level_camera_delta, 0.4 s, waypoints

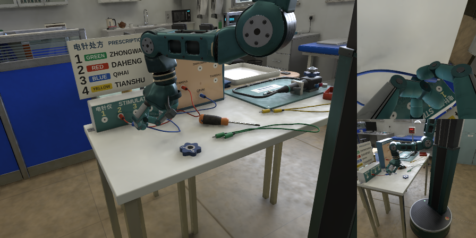R -119 299 653, -52 85 10, -83 -53 16, 16, tips 0 29 107, 8 5 137, -8 5 137. Base. Camera 348, -3 39 92, 100 7 0

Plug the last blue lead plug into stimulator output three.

R496503539500551499485t500500500i490494492m510495493
